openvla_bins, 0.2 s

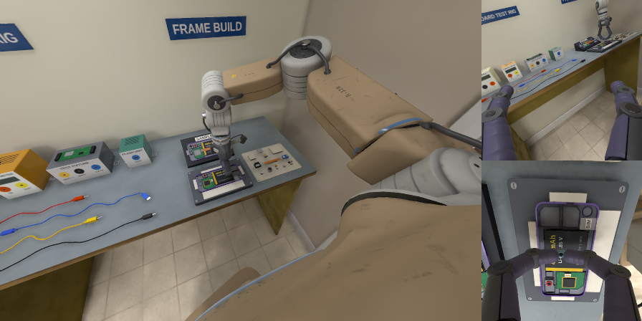R -60 36 615, 1 70 72, 37 66 -65, 5, tips 0 -12 130, 0 10 131. L -475 426 73, 12 -66 74, 96 28 9, 126, tips 0 75 146, 0 -74 147. Base. Head -37 45. Camera 1331, 0 -70 -71

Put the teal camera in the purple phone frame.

101 132 128 129 127 128 0 128 128 128 128 128 128 128 128 128 128 128 128 255 128 128 128 128 128 128 128 128 128 128 128
